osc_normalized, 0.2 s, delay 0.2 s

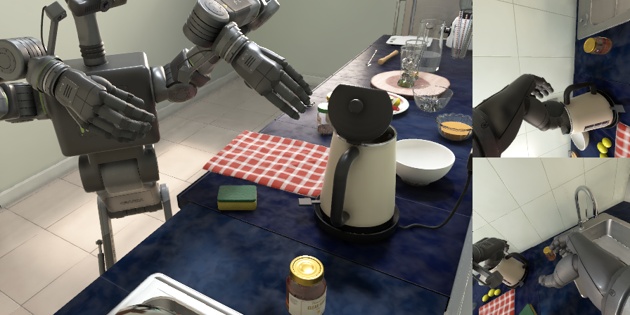R 510 115 379, -15 83 -53, 99 15 -4, 64, tips 15 7 125, 21 86 126, 4 87 125, -12 87 122, -28 89 109. L 483 395 336, -12 67 -74, -99 -15 3, 60, tips 15 -9 125, 21 -84 125, 4 -85 125, -12 -85 122, -28 -87 109. Camera 1199 135 654, -85 18 -50, 24 97 -5

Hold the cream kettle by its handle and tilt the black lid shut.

[0.059, 0.047, -0.071, 0.207, 0.018, 0.026, -0.34, 0.000, 0.000, 0.000, 0.000, 0.000, 0.000, 0.000, 0.000, 0.000, 0.000, 0.000, 0.000, 0.000, 0.000, 0.000, 0.161, 0.037, -0.115, 0.149, 0.015, 0.023, -0.27, 0.000, 0.000, 0.000, 0.000, 0.000, 0.000, 0.000, 0.000, 0.000, 0.000, 0.000, 0.000, 0.000, 0.000, 0.000]
